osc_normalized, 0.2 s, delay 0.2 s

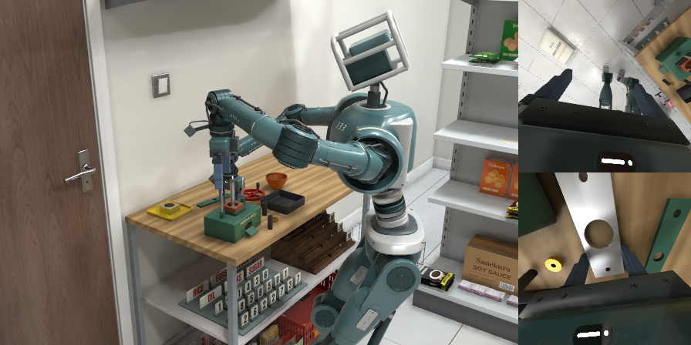R 521 -330 12, 0 0 -100, 91 -41 0, 57. L 441 238 354, 0 0 -100, 0 -100 0, 110. Base. Camera 181 1635 904, 11 -93 -35, -99 -11 0

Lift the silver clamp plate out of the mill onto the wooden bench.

[0.003, 0.001, -0.001, 0.001, -0.004, 0.001, -0.35, 0.000, 0.000, 0.000, 0.000, 0.000, 0.000, -1.00, 0.000, 0.000, 0.000]
